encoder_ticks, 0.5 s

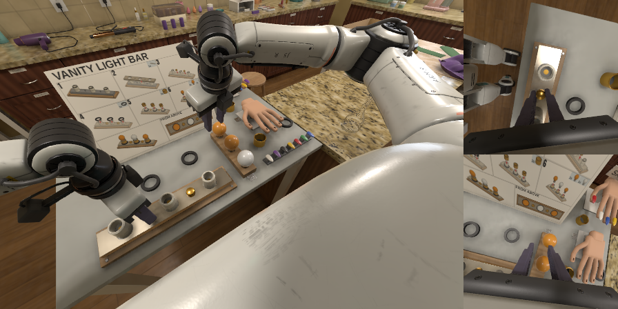R joints 92 47 -84 113 -106 92 55, 498 -204 990, 33 -7 -94, 17 -98 13, 37. L joints 89 28 -94 115 -92 86 -161, 368 68 907, 0 0 -100, 93 37 -1, 24. Torso joints 368. Base. Head -32 52. Camera 134 -40 1331, 53 -33 -78, -53 -85 0
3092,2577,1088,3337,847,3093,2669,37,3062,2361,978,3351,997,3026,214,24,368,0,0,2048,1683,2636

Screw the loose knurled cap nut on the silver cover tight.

3090,2577,1086,3337,845,3092,2669,37,3049,2362,988,3353,986,3034,617,36,369,0,0,2048,1683,2635
